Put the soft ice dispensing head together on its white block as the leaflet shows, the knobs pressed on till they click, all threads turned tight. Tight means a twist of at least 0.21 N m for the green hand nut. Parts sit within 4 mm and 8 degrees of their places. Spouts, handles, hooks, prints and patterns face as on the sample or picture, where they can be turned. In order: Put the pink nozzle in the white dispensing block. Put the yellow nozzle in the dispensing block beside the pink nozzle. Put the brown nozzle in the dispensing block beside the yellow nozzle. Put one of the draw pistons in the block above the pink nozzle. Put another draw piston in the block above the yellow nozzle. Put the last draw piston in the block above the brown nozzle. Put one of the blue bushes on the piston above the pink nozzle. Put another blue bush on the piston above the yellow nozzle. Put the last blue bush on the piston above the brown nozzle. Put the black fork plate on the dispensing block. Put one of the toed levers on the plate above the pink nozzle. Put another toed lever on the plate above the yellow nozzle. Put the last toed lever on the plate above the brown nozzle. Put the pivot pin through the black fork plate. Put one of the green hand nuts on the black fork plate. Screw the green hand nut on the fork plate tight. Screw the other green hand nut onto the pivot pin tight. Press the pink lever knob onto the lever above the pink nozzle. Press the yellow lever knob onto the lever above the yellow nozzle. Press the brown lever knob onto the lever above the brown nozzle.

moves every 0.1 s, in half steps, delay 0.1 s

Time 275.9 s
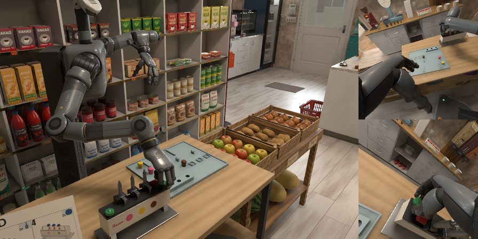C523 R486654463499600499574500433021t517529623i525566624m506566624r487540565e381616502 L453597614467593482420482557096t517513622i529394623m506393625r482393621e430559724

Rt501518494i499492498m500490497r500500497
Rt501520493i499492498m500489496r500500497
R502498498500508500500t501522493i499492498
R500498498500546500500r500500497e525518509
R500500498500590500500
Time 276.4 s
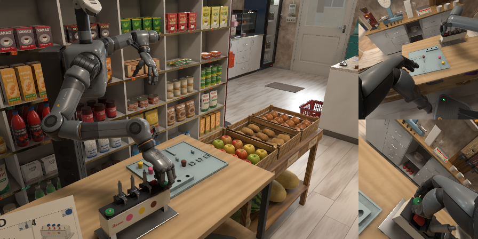C523 R486654463500600499573500432019t517529623i525564624m506565624r487540561e383617503 L453597614467593482420482557096t517513622i529394623m506393625r482393621e430559724

R502500498500610500500
R500500498500612500500t501521493r500501498
R500500498500612500500e607526528
R498498500500606502500t501515495i500494498m500492497
R498498500500566502500t501505499i500498500m500497499r500500501
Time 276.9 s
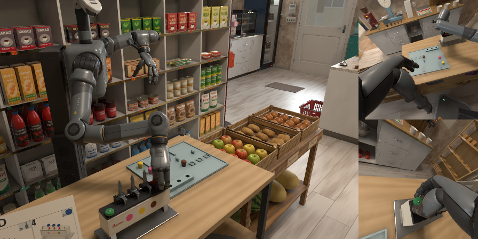C523 R487654463500600499482499402019t516530623i525565624m506566624r487541557e408626511 L453597614467593482420482557096t517513622i529394623m506393625r482393621e430559724

R498498502500514502500t500499500i500501500m500501500r500499501
R496498501500456500500t500499500i500501500m500501500r500499501
R496500501500412500500t500498500i500502500m500501500e408484469
R498500502500392500500t500498500i500502500m500502500
R500500500500388500500t501501500i500501500m500497500r500500508
